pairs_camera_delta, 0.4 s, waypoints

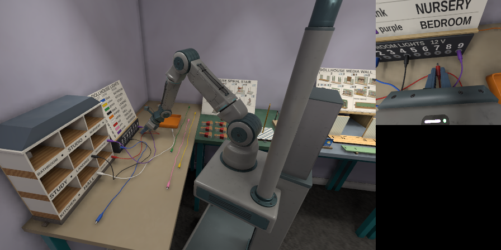R -290 42 1128, -70 56 44, 16 -48 86, 11. Base. Camera 1426, 2 -87 -49

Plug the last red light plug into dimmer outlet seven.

position x=-15 y=-5 z=+1 rotation rx=+0.0 ry=+0.7 rz=+0.3 grip=-11
